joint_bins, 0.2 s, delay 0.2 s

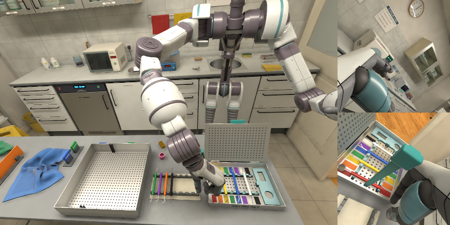R joints 97 26 -114 62 -55 52 109, 810 -115 85, 10 -19 -98, -2 98 -20, 2, tips 21 42 154, 24 74 155, 9 54 93. L joints 34 29 0 101 85 -43 43, 760 230 410, 23 -97 1, -97 -23 -12, 119, tips 21 14 152, 30 -130 154, 6 -130 154. Torso joints 561. Base. Camera 1140 -125 703, -77 -22 -60, -22 97 -8

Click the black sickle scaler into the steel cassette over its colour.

128 137 126 130 125 132 123 2 128 128 128 128 128 128 128 128 128 128 128 128 128 128 128 128 255 128 128 128 128 128 128 128 128 128 128 128 128 128
